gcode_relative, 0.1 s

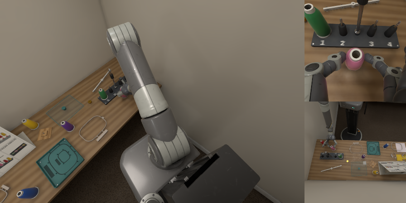R 664 -81 108, 68 13 -72, 22 -97 3, 39, tips 0 -32 176, 30 113 166, 0 30 178, -30 110 169. Base. Head -36 58. Camera -4 116 981, 43 -31 -85, -59 -81 0

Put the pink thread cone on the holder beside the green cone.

G91 G1 X3.4 Y2.4 Z12.4 A0.0 B0.0 C-1.7 S24.5
M100 (index) 0.0 -2.5 1.3
M100 (ring) 0.0 -1.3 0.7
